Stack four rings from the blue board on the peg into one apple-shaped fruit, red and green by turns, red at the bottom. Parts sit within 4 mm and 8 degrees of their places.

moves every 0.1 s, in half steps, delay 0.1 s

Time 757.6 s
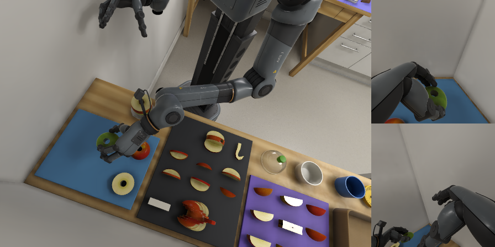C566 R468603370503537407413456479096t517487622i529606623m506607625r482607621e517607501 L461639291425565514528512595051t517489624i526427624m506415625r487458557e584622344

L546464580500516500500e572486507
L546468582500518500500e569484513
L548472584500516500500e567484519
L548478584500514500500
L544486580500512500500
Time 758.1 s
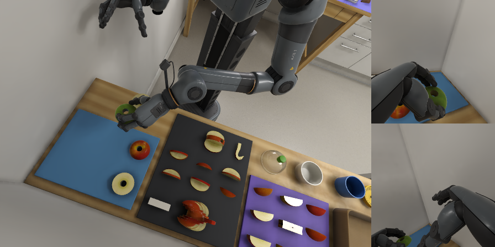C566 R468603370503537407413456479096t517487622i529606623m506607625r482607621e517607501 L474631313428565524541511591051t517489624i526427624m506415625r487458557e603619347

L539494574500510500500
L529502557
L518508535
L507506518
hold
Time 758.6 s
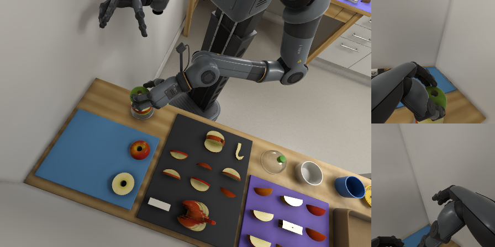C566 R468603370503537407413456479096t517487622i529606623m506607625r482607621e516607501 L482631328429565528545511588051t517489624i526428624m506415625r487458557e614616358

L500500500
hold
R500500502
L500504502
L498510504
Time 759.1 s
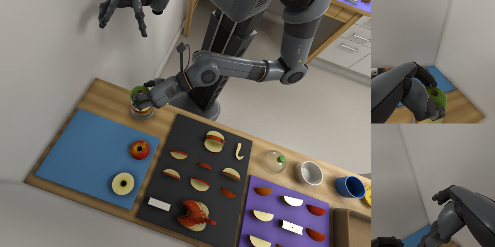C566 R468603370503537407413456479096t517487622i529606623m506607625r482607621e517607501 L482631329429565528546511588051t517489624i526428624m506415625r487458557e614616358

L498520504
L498528502
L500538500
L500544500
L500540500
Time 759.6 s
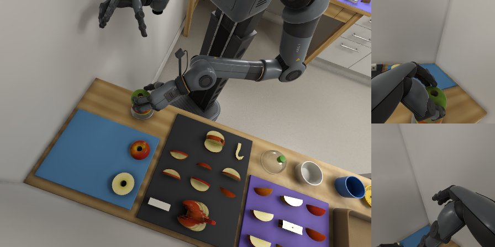C566 R468603370503537407413456479096t517487622i529606623m506607625r482607621e517607501 L482638329429565529546511588051t517489624i526428624m506415625r487458557e614617361

L500530500t501490499i500502500m500508499r500499500
L502518500t500497500i500501500m500503500
L502508500t500501500i500499500m500499500r500501500
Lt500501500i500499500m500499500r500501500
Lt500502500i500498500m500498500
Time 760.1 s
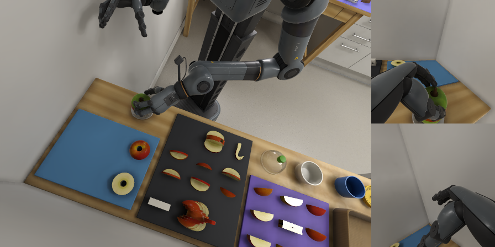C566 R468603370503537407413456479096t517487622i529606623m506607625r482607621e517607501 L482644329429565529546511588053t517490624i526427624m506414625r487458557e613617364

Lt500503500i500497500m500498500
Lt500505500i501492500m500495500r500500501
Lt500510500i502483501m500490500r500501505
Lt499508500i502484501r500502506
Lm500497499r500501506
L500496500m500502499r500500505
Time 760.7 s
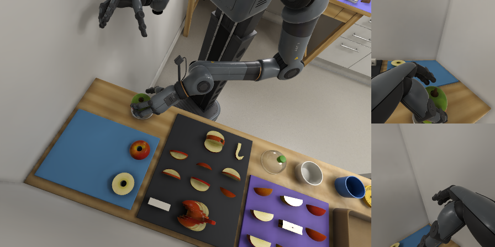C566 R468603370503537407413456479096t517487622i529606623m506607625r482607621e517607501 L482644329429565528546511588076t517499624i527410625m506404625r487460561e613617364

L506486498e509494486
L516472493t500503500i500496500m500498500
L530454489r500500501
L545440484t500503500i500496500m500496500
L557436479t500505500i501495500m500494500
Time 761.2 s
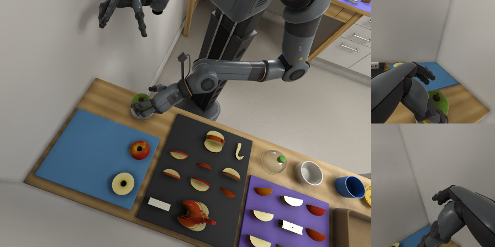C566 R468603370503537407413456479096t517487622i529606623m506607625r482607621e517607501 L485638328429565528546511588083t516503624i528404625m506404625r487460566e617615361

L563436475t500503500m500496500
L563442475t501504499i500496499m500495500
L557450477e563426467
L543464482e555414443
L528478489e539418438
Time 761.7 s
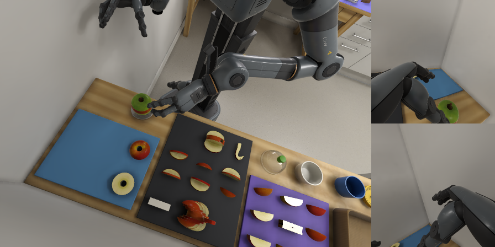C566 R468603370503537407413456479096t517487622i529606623m506607625r482607621e517607501 L502622321429565528545511588094t517509623i529399625m506397625r487460567e634599353

L512490495t500501500e518452463
hold
hold
hold
hold
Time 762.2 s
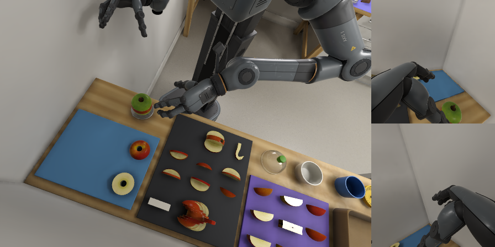C566 R468604370503537407413456479096t517487622i529606623m506607625r482607621e517607501 L505619320429565528545511588096t517511623i528400625m506396625r487460567e639588345

hold
hold
hold
L500500500
hold
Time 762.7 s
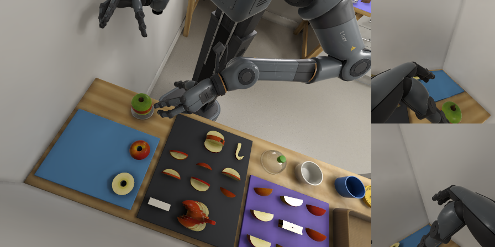C566 R468603370503537407413456479096t517487622i529606623m506607625r482607621e517607501 L505619320429565528546511588096t517511623i528400625m506396625r487460567e639588345

hold
hold
hold
hold
hold
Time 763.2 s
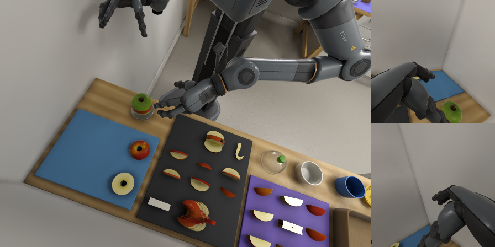C566 R468603370503537407413456479096t517487622i529606623m506607625r482607621e517607501 L505619320429565528546511588096t517511623i528400625m506396625r487460567e639588345

done
